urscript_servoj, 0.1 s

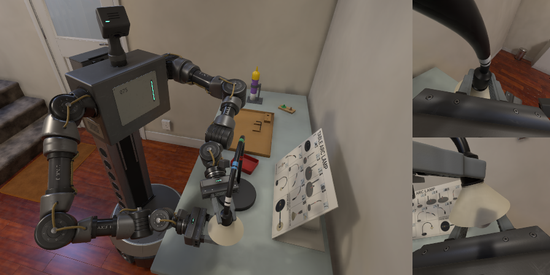R joints 46 41 -77 99 30 -22 -127, 684 -181 184, 92 39 1, 39 -92 0, 54. L joints 87 1 -102 79 -10 -35 101, 681 -186 265, 71 -63 -32, -67 -74 -3, 32. Torso joints 709. Base. Camera 857 -533 863, -46 64 -62, 81 59 0
servoj([0.8044, 0.7201, -1.3469, 1.7314, 0.5282, -0.3764, -2.2232]) # right
rq_move(131) # right
servoj([1.5245, 0.0102, -1.7768, 1.3863, -0.1803, -0.6150, 1.7635]) # left
rq_move(181) # left
set_torso([0.709])
set_base([0.000, 0.000, 0.0000])

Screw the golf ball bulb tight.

servoj([0.7381, 0.5919, -1.3285, 1.7535, 0.8087, -0.6099, -2.4802]) # right
rq_move(140) # right
servoj([1.5250, 0.0068, -1.7761, 1.3835, -0.1851, -0.6156, 1.7647]) # left
rq_move(254) # left
set_base([0.000, 0.000, -0.0004])
